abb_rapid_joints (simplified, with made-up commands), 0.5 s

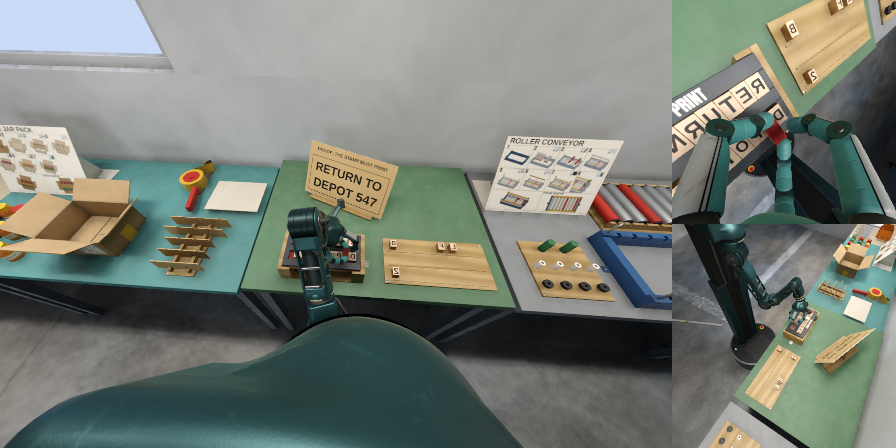R joints -30 17 126 -20 -110 146, 436 78 959, 11 -54 -83, -76 -59 27, 24, tips 0 -23 152, 11 7 148, -22 13 152. Torso joints 668. Base. Camera 101 20 1554, 57 16 -81, 27 -96 0
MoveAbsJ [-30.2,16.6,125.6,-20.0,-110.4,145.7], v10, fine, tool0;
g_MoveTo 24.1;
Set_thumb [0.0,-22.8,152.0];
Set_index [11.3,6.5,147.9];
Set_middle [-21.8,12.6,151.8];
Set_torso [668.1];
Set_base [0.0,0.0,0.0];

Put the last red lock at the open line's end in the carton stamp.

MoveAbsJ [-48.8,24.8,111.2,-28.9,-109.9,160.4], v300, fine, tool0;
g_MoveTo 9.6;
Set_thumb [0.0,-15.4,148.8];
Set_index [11.0,6.5,147.8];
Set_middle [-10.8,7.6,146.8];
